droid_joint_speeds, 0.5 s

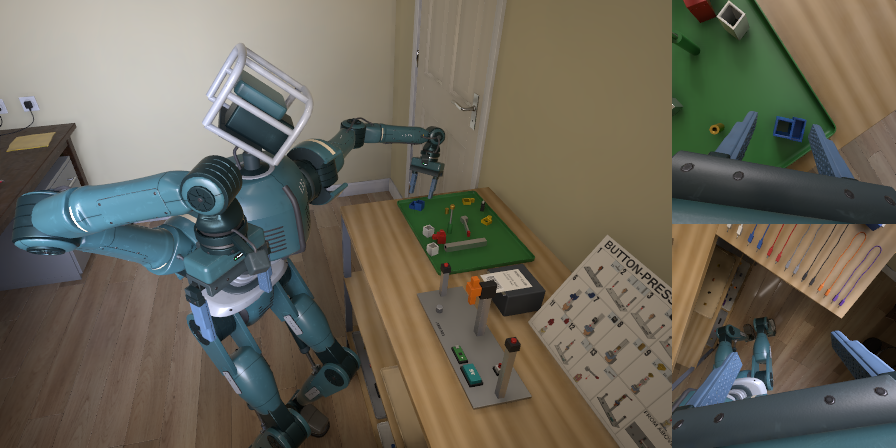R joints 2 132 25 98 -43 105 -156, 328 -351 436, 0 0 -100, 0 -100 0, 110. L joints 100 110 -108 65 -75 96 -135, 164 674 77, -1 -35 -94, -100 2 0, 64. Torso joints 345. Base. Camera 748 -670 916, -49 67 -56, 82 57 -4

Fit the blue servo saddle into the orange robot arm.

[0.00, 0.00, 0.00, 0.00, 0.00, 0.00, 0.00, 0.00, 0.04, -0.08, -0.13, -0.28, 0.04, -0.03, -0.23, 0.42, 0.001, 0.000, 0.000, 0.000]
